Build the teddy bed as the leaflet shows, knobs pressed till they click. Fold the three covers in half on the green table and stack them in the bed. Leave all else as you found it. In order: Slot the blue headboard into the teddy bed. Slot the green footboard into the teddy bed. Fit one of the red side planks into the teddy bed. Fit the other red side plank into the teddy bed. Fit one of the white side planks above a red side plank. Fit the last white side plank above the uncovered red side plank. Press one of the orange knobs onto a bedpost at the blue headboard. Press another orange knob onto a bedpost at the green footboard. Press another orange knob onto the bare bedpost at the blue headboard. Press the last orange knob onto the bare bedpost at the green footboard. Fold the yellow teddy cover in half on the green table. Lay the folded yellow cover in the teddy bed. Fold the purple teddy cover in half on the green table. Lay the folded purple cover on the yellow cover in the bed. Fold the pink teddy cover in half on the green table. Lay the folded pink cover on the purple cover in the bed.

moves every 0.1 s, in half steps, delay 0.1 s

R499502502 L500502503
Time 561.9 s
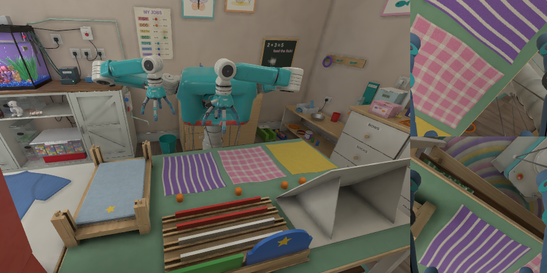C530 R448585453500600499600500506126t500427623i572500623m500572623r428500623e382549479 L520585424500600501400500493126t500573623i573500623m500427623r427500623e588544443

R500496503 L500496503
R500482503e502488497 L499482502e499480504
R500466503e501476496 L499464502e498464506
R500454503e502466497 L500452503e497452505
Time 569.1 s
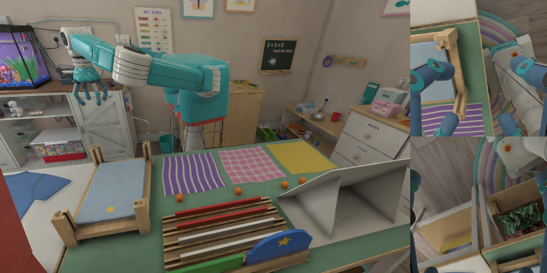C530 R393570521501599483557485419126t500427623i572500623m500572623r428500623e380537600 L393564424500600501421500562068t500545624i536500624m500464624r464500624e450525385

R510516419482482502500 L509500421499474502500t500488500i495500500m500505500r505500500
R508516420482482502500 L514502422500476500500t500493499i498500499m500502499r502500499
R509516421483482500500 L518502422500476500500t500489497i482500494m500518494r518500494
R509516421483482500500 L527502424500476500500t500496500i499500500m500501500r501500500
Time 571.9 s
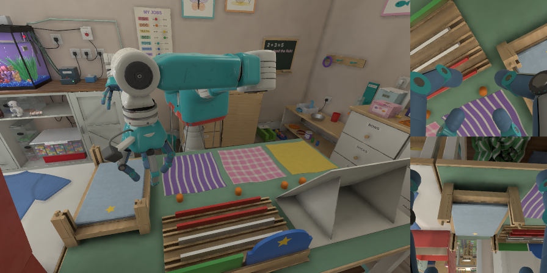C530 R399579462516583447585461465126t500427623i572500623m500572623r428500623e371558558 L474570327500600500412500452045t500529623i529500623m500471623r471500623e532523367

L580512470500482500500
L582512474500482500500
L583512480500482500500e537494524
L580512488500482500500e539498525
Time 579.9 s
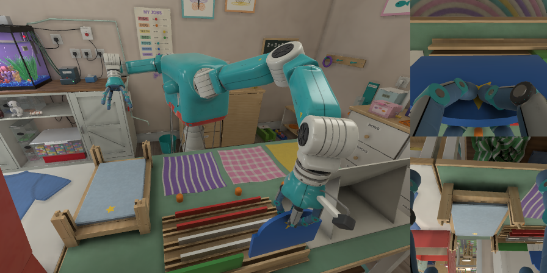C530 R399579462516583447585461465126t500427623i572500623m500572623r428500623e371558557 L551590316500600500448500415007t500509621i510500622m500489622r489500622e558521386

L499446502
L489456502
L476464503
L459470503
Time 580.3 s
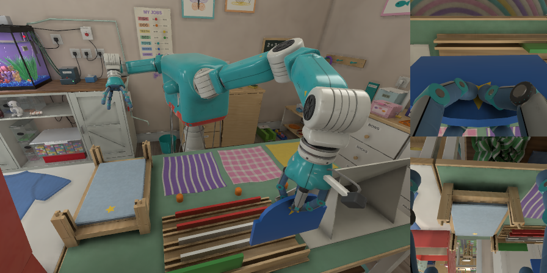C530 R399579462516583447585461465126t500427623i572500623m500572623r428500623e371559557 L549579316500600500448500415007t500509621i510500622m500489622r489500622e559519388

L442472506
L428476508
L420478510
L415482509e486502485
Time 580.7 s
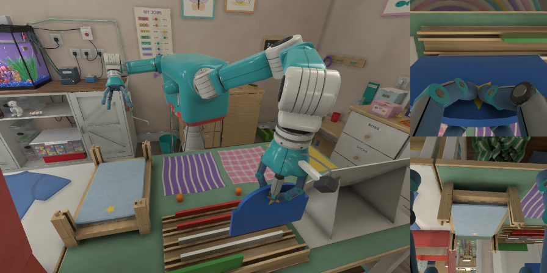C530 R399579462516583447585461465126t500427623i572500623m500572623r428500623e371558557 L536572317500600500448500415007t500509621i510500622m500489622r489500622e557517387

L410484510i459499449m500542449r542499450e482506480
L410488510e477504477
L414492510e476504475
L420496510
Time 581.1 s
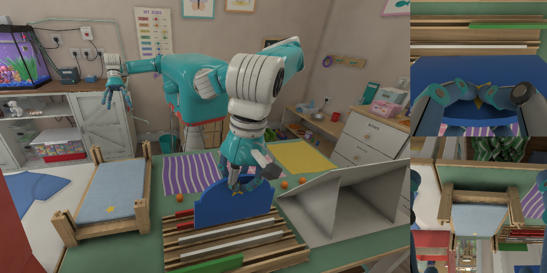C530 R399579462516583447585461465126t500427623i572500623m500572623r428500623e371559557 L516569319500600500448500415007t500509621i510500622m500489622r489500622e553517383

L426500511
L428500512t500471475i459499449r542499450
L429500514500502500500
L430502512
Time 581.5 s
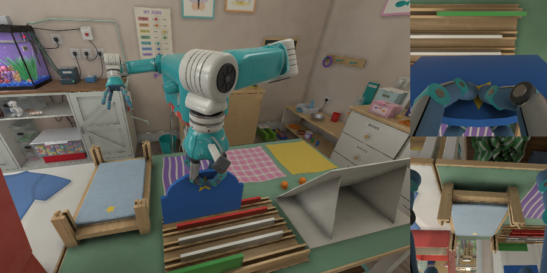C530 R399580462516583447585461465126t500427623i572500623m500572623r428500623e371558557 L499569322500600500448500415007t500509621i510500622m500489622r489500622e547518378

L430502512
L428500515
L428500515
L428502515500502500500
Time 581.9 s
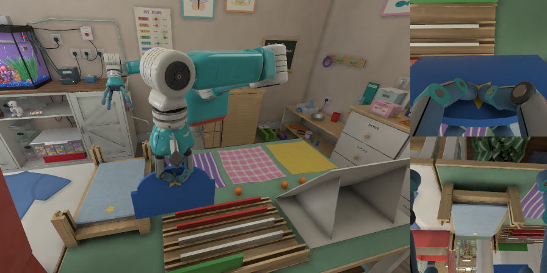C530 R399580462516583447585461465126t500427623i572500623m500572623r428500623e371559557 L483569325500600500447500415007t500509621i510500622m500489622r489500622e540521372

L428502515
L428502515
L430500516t500472476i459499449r542499450
L429500514499502502500i459499448r542499450
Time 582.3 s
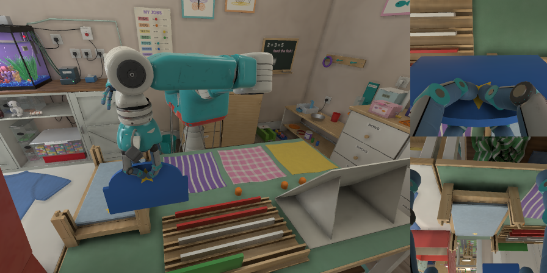C530 R399580462516583447585461465126t500427623i572500623m500572623r428500623e371558557 L467569328501600500447500415007t500509621i510500622m500489622r489500622e530524366

L431502515i459499448m500542448r542499450
L431502515i459499448r541499450
L432504513i459499448r541499450e442508488
L433508512i459499448r541499450e438504491
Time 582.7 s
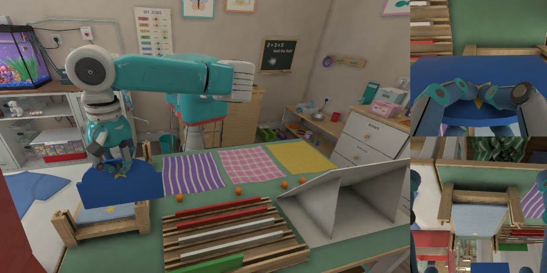C530 R399580462516583447585461465126t500427623i572500623m500572623r428500623e371558557 L451569331500600500446500416007t500509621i510500622m500489622r489500622e518528362

L436512511i459499448r542499450
L444520510t500472477i459499448r542499450
R502502501 L451526507i459499448r542499450
L464524506i459499448r541498450
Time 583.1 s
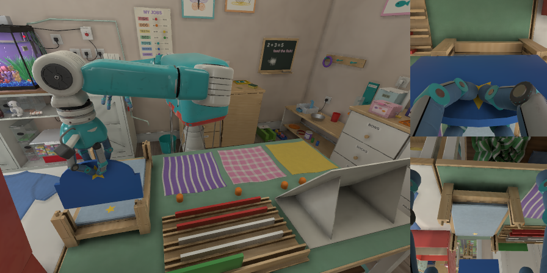C530 R399580462516583447585461465126t500427623i572500623m500572623r428500623e371558557 L438573333500600500446500416007t500509621i510500622m500489622r489500622e505530361

L477516505i459499448r541498450
L490508503i459499448r541498450
Li459499448r542498450
Li459499448r542498450
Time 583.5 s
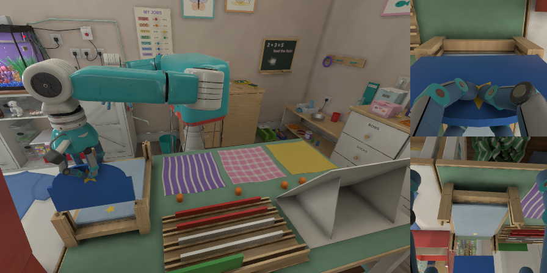C530 R399580462516583447585461465126t500427623i572500623m500572623r428500623e371559558 L433576334500600500446500416007t500509621i510500622m500489622r489500622e500532360

L502500501i459499448r542498450
Li459498448r542498450
Li459498448r542498450
Lt500473478i459498448r542498450
Li459498448r542498450
Li459498448r541498450
Li459498448r541498450
Li459498447m500542447r541498449
